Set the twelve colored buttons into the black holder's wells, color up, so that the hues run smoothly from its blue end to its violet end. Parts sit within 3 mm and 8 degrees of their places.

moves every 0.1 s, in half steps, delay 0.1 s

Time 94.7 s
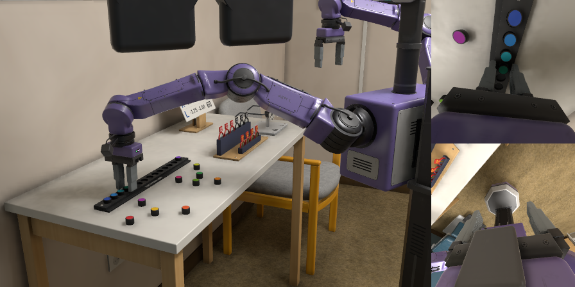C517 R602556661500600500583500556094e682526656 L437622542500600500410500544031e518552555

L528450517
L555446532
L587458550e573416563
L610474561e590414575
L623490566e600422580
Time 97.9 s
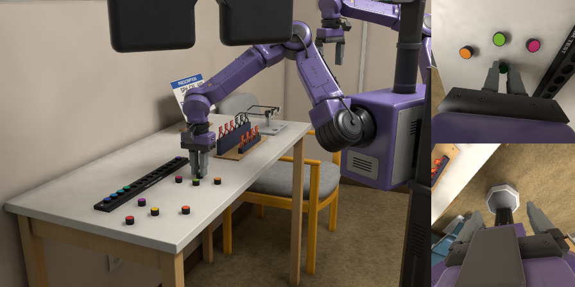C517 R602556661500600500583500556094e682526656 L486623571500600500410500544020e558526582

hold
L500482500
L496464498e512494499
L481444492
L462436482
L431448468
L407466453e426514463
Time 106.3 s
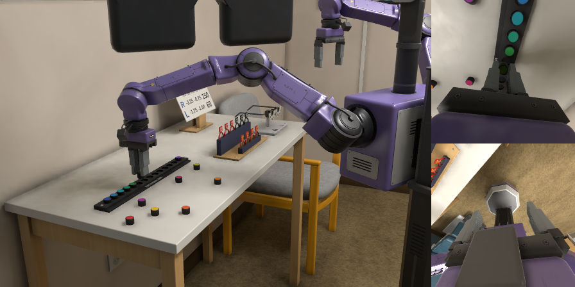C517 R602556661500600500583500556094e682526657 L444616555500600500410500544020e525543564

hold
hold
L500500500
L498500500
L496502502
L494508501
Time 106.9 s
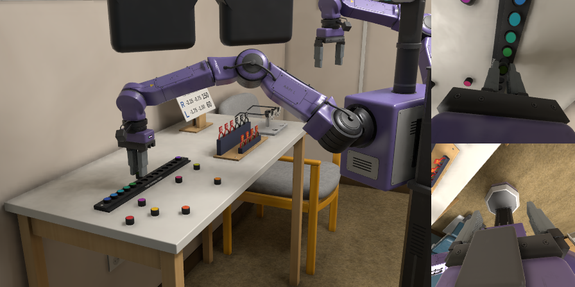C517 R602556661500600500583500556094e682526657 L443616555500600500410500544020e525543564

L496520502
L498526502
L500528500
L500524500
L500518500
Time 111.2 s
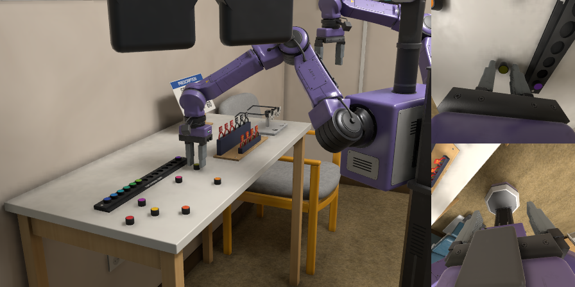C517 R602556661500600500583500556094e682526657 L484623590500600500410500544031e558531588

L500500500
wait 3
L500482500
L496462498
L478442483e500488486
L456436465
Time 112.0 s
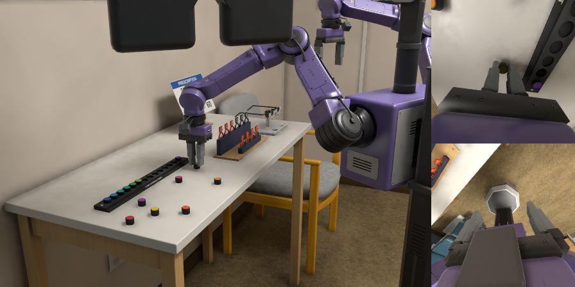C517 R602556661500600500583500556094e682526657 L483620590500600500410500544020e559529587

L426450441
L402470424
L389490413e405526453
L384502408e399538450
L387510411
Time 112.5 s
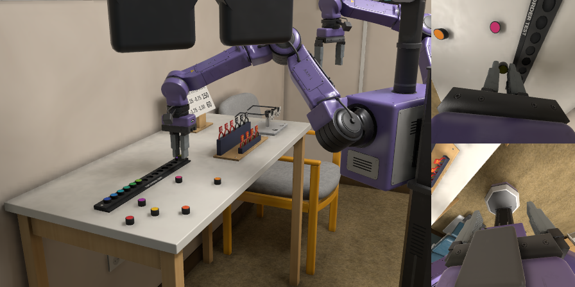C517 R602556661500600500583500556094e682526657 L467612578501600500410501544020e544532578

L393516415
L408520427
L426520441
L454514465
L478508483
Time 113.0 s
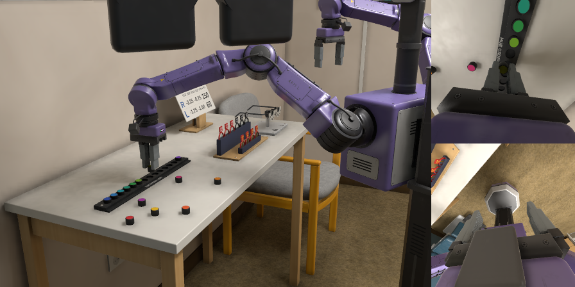C517 R602556661500600500583500556094e682526657 L448616562501600500410501544020e528541568

hold
L500500500500500502500
L500500500
hold
hold
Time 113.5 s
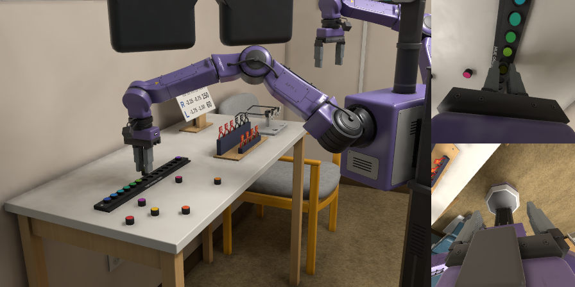C517 R602556661500600500583500556094e682526656 L447616561500600500410500544020e528541568

L498502502
L494504501
L494514501
L496522500
L500526500
L500524500e497512510
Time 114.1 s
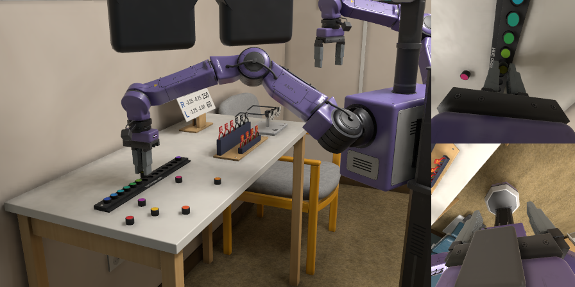C517 R602556661500600500583500556094e682526656 L446618561500600500410500544020e527543567

L500520500
L500516500
hold
hold
hold
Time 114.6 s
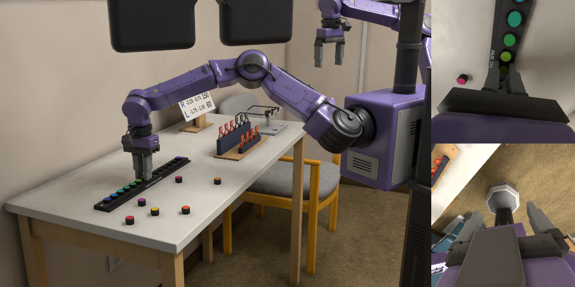C517 R602556661500600500583500556094e682526656 L446622561500600500410500544020e526544569

L500500500500500500511
hold
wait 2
L500496500
L500482500
L503466494
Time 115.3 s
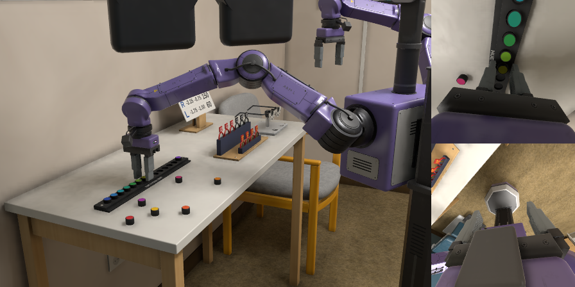C517 R602556661500600500583500556094e682526656 L446622561500600500410500544031e526545569

L509452471500500500503
L518450444500500500504
L526462412
L533478389e516464468
L536492375
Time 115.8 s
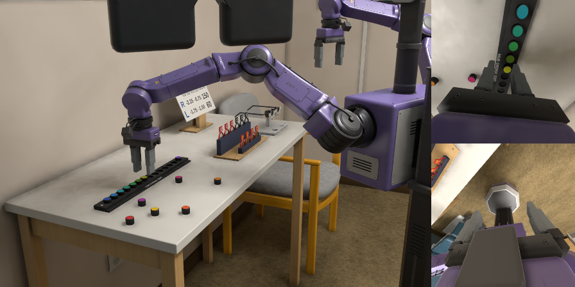C517 R602556661500600500583500556094e682526656 L448614552500600500410500544035e529538564

L539498372500500500503
L541504372
L539508372e503484454
L538514376
L535520383
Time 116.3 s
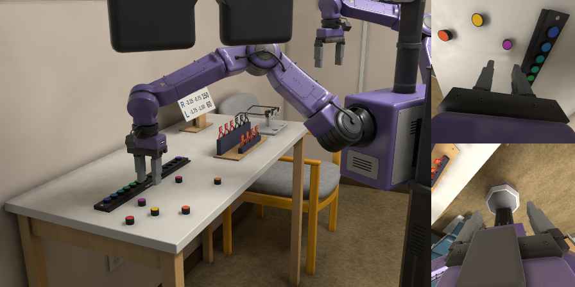C517 R602556661500600500583500556094e682526657 L455614530500600501410500544038e531534556

L531522401
L523518422
L516512451
hold
L503502492
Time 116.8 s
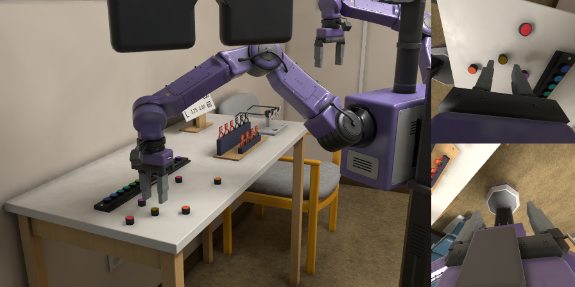C517 R602556661500600500583500556094e682526657 L461617511500600501410500544038e530533548

hold
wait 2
L496514500
L492528499500500500494
L492536499
L494532497e486516502
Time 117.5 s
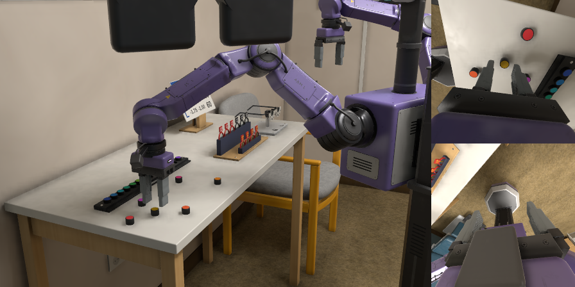C517 R602556661500600500583500556094e682526657 L461619509500600500410500544032e529534547

hold
L500508500
hold
L502500500500500500468
hold
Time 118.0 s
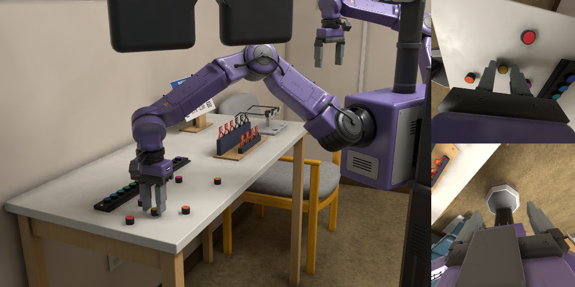C517 R602556661500600500583500556094e682525657 L460623509500600500410500544031e527536548

hold
L500500500
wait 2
L500482500
L499462506
L495438526
L492430555
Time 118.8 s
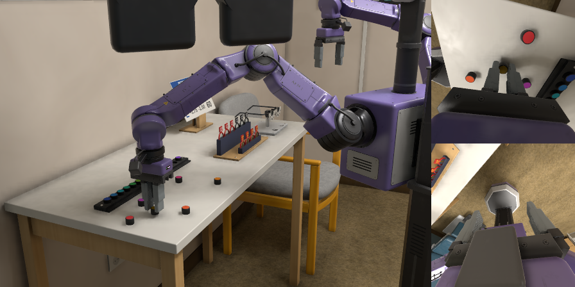C517 R602556661500600500583500556094e682525657 L460621509500600500410500544019e528535548

L483444593
L478466622e517496560
L474486640
L475496646
L475502648
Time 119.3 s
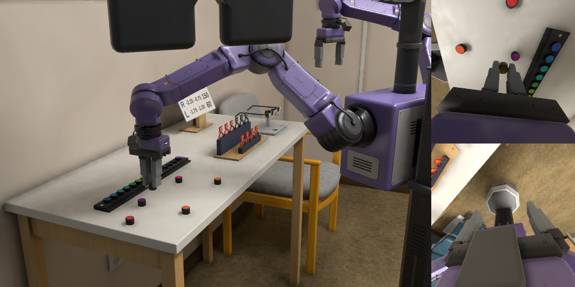C517 R602556661500600500583500556094e682526656 L456612529500600500410500544019e532533559

L475508648e501522561
L476514644
L476522636
L481524617
L486520591
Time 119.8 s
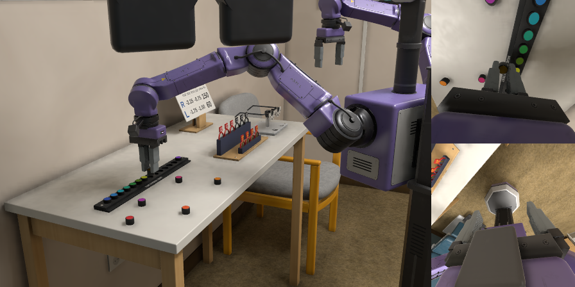C517 R602556661500600500583500556094e682526656 L452613555500600500410500544019e532537568

L491512557
hold
hold
hold
hold
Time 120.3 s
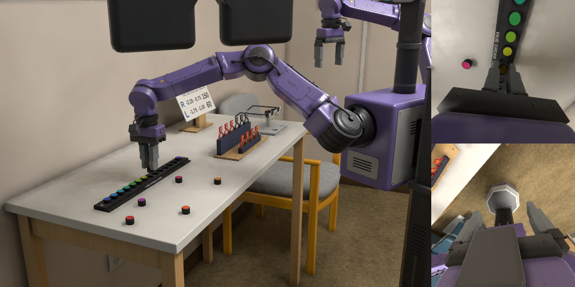C517 R602556661500600500583500556094e682526657 L450616568500600500410500544019e531540571

L496502500
L492506499
L492514499
L496522500
L498526500
L500524500
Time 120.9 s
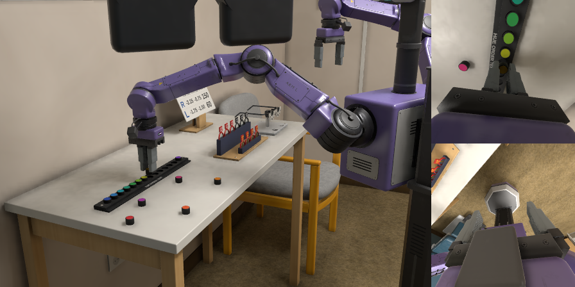C517 R602556661500600500583500556094e682526657 L449618568500600500410500544019e530541571

L500520500
L502516500
hold
L500506500
hold
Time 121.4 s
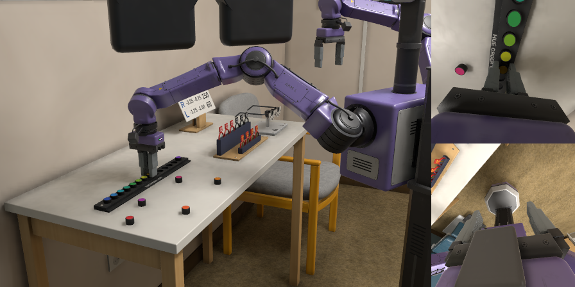C517 R602556661500600500583500556094e682526657 L449622567500600500410500544019e529542572

hold
hold
L500500500500500500512
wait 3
L500496500
L502482500e505498507
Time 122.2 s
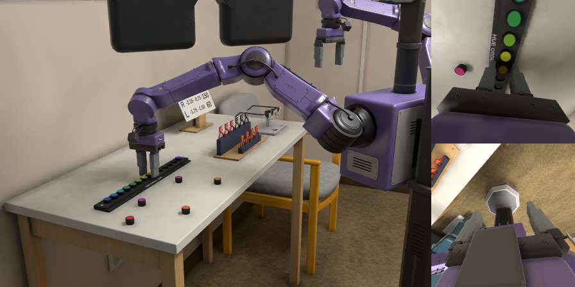C517 R602556661500600500583500556094e682526657 L449622567500600500410500544031e529543572

L506466499
L529454495
L555450490500500500503
L588462486
L611476480500500500503
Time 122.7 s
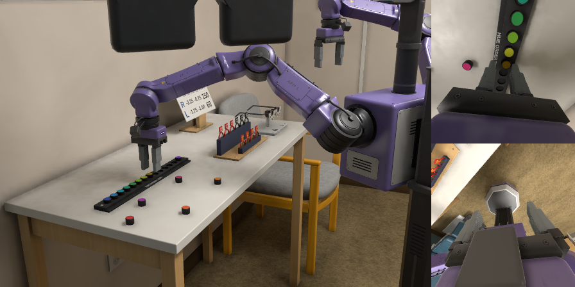C517 R602556661500600500583500556094e682526656 L452616567500600500410500544034e533539573

L625490478e600436525
L631498477
L631504477
L631508477
L627514478498500498500
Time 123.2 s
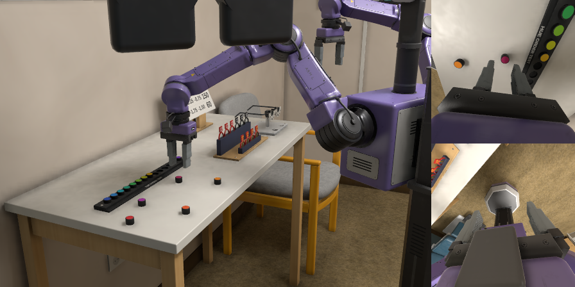C517 R602556661500600500583500556094e682526657 L475613563499600501410499544037e552526577

L621518480e589478514
L603520484
L582520487
L551514492
L527508495
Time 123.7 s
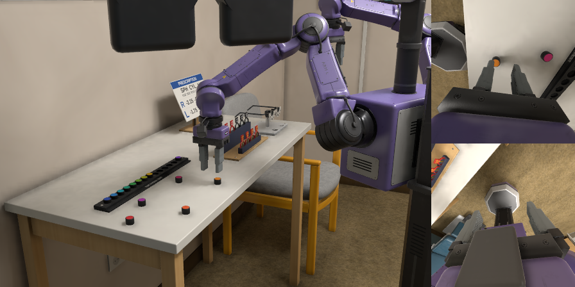C517 R602556661500600500583500556094e682526656 L498616560500600500410500544037e569521579

hold
hold
hold
L496516498
L494530495500500500495
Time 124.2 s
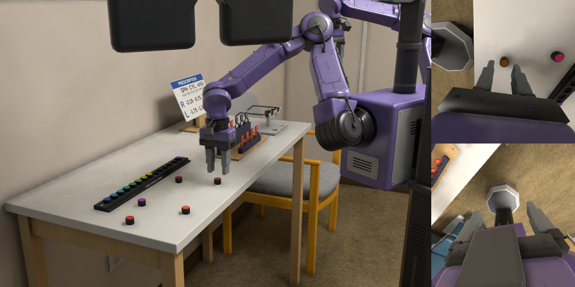C517 R602556661500600500583500556094e682526656 L501618559500600500410500544037e570521579

L494538495
L496532498
hold
hold
hold
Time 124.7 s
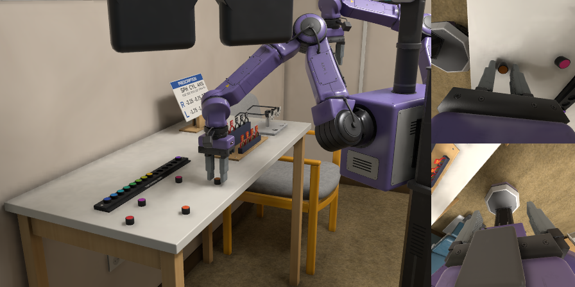C517 R602556661500600500583500556094e682526657 L500623558500600500410500544032e567521579

L500500500500500500468
hold
hold
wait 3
L500484500
L498466502e518498502
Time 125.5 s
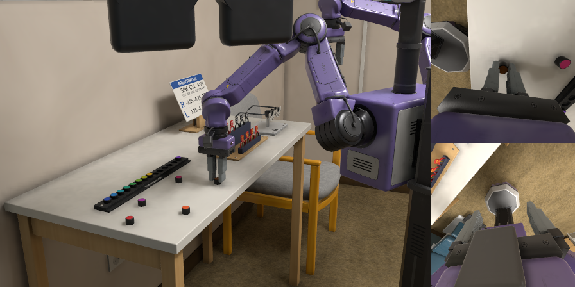C517 R602556661500600500583500556094e682526656 L500623558500600500410500544020e567521579

L481446506e516496502
L462436514
L429446522
R500500500 L404466531
L385486537e416528498
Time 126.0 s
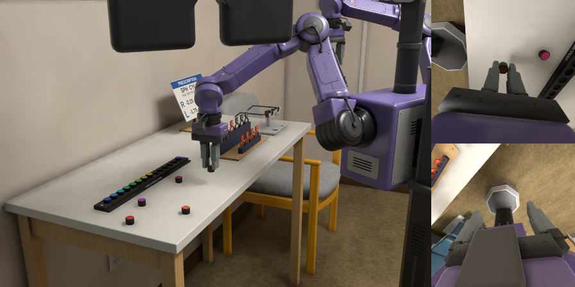C517 R602556661500600500583500556094e682526657 L493613561500600500410500544020e567521579

L379498541e407536500
L377502540e403544499
L379508539e404550493
L383514539e406556491
L389520536e411560490
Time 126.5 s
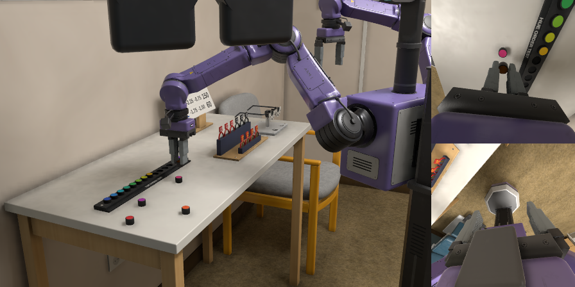C517 R602556661500600500583500556094e683526657 L470613568501600499410501544020e549528578

L404520531
L423518523
L452512517
hold
hold
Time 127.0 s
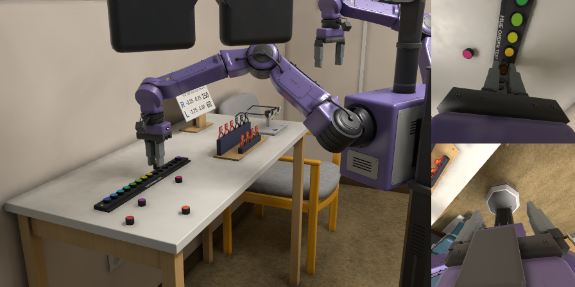C517 R602556661500600500583500556094e683526657 L453616574501600500410501544020e534539575

hold
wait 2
L498502500
L494506501
L494514501
L496524502
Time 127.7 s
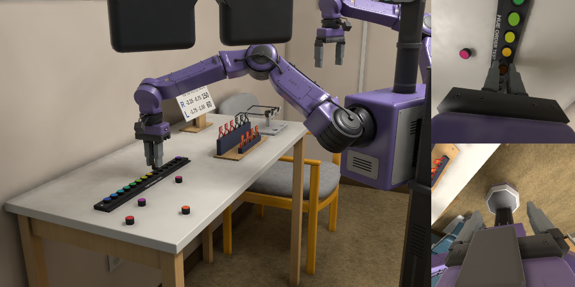C517 R602556661500600500583500556094e683525657 L452617574500600500410500544020e533539575

L498528500
L500526500
L500520500
L500514500
L500510500
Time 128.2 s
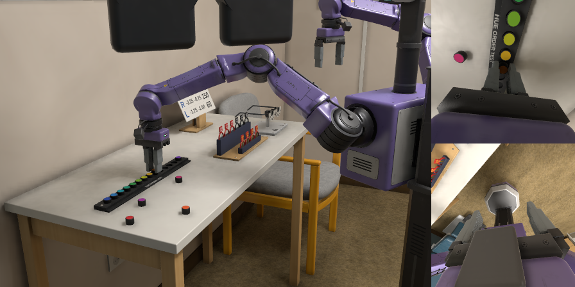C517 R602556661500600500583500556094e683525657 L452622574500600500410500544020e532542576

hold
hold
L500502500500500500511
hold
hold
hold
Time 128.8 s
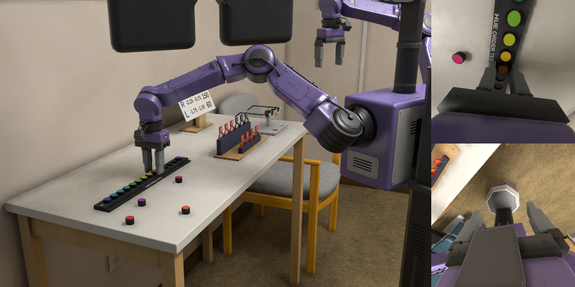C517 R602556661500600500583500556094e683526657 L452622574500600500410500544031e532542576

L502496500
L502480498
L503462494
L513446473500500500503e519472490
L524444444e528462485
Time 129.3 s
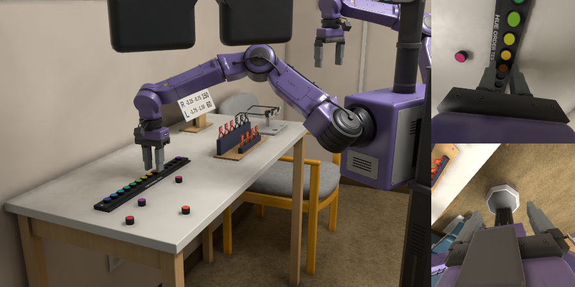C517 R602556661500600500583500556094e683526657 L452618573500600500410500544031e533540575

L540456412e535454478
L551474389e533450472
L556490376e532454467
L559498370500500500503e528458465
L561500368e522464462
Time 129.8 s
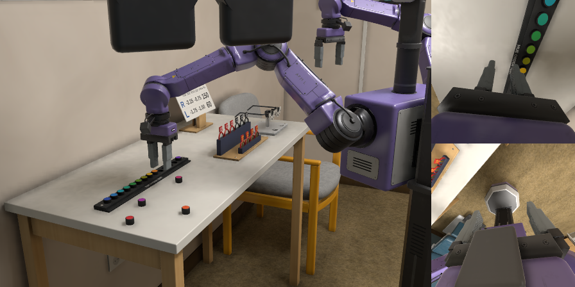C517 R602556661500600500583500556094e682526656 L460612555500600500410500544037e538532571

L561502368e519468458
L561506368e515472457
L561512370e509478455
L559518374e503484454
L554522381e497488453
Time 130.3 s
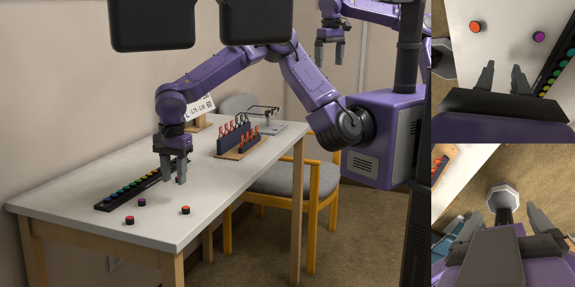C517 R602556661500600500583500556094e682526657 L474614526500600501410500544037e542525561

L546524399e495494459
L537520420
L524514448
hold
hold
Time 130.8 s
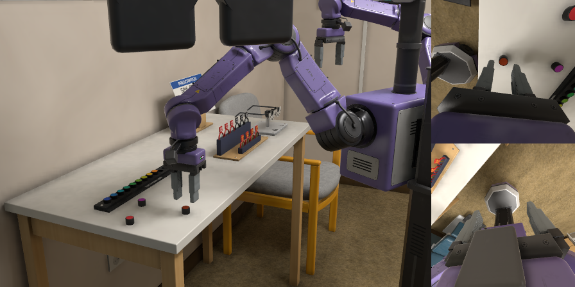C517 R602556661500600500583500556094e682526657 L481617511500600500410500544037e542524554

hold
hold
L496516500
L492530497500500500495
L492536497
L494532499
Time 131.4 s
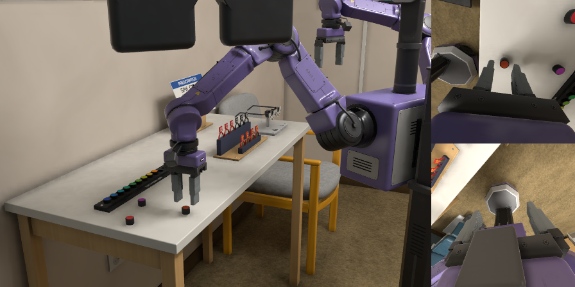C517 R602556661500600500583500556094e682526656 L480619511500600500410500544036e541525554

hold
hold
hold
L500500500500500500468
hold
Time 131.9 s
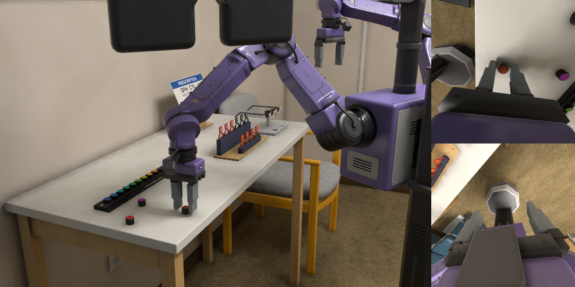C517 R602556661500600500583500556094e682526656 L480623511500600500410500544032e539526553

hold
hold
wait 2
L500482500
L500464502
L494440515
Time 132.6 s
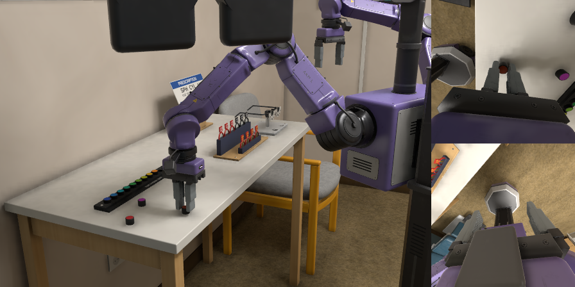C517 R602556661500600500583500556094e682526656 L479621511500600500410500544020e539525553

L490428537e527486527
L478438570e523492543
L467458599e514502552
L460482618e508508553
L455494628e502514551
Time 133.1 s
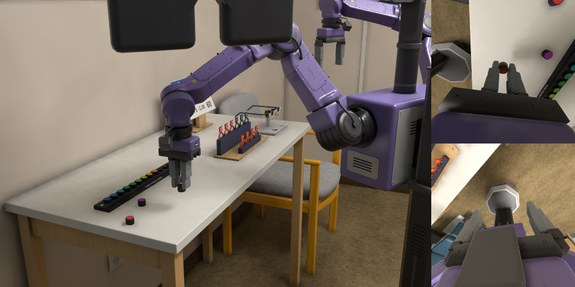C517 R602556661500600500583500556094e682526656 L476611522500600500410500544020e543524558

L457498630e499518548
L457500630e497520546
L457500630e493524543
L457504630e489526543
L457510628e485532541
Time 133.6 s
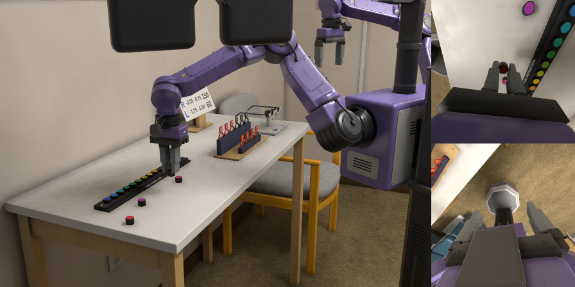C517 R602556661500600500583500556094e683526656 L466611550500600500410500544020e543528570

L457514628e481536540
L458520624
L461522616
L467524599
L475520578
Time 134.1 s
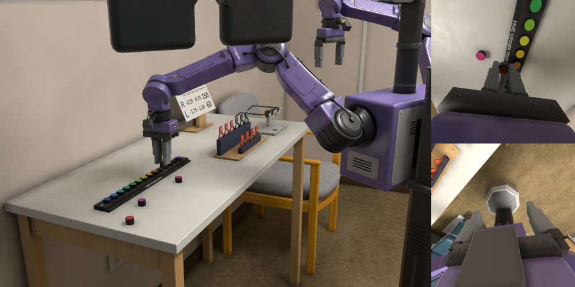C517 R602556661500600500583500556094e683526657 L458615574501600499410501544020e538536577

L484512549
L493506525
hold
L500500502
hold
hold
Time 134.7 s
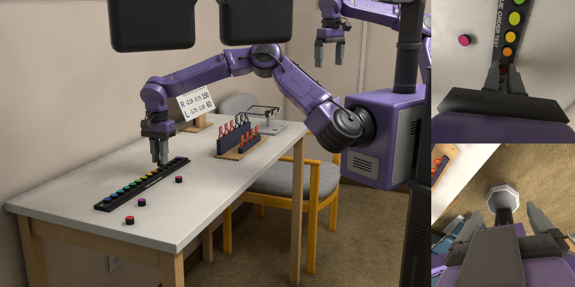C517 R602556661500600500583500556094e683526657 L456616580500600500410500544020e537538578

L498502500
L494504499
L494514499
L496522500
L498528500
L500526500e497512510
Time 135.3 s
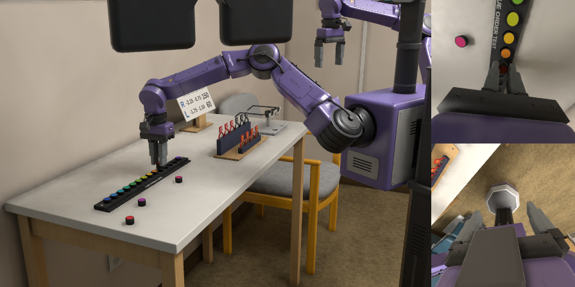C517 R602556661500600500583500556094e682526656 L455618580500600500410500544020e536539578

L502522500
L500516500
hold
hold
hold
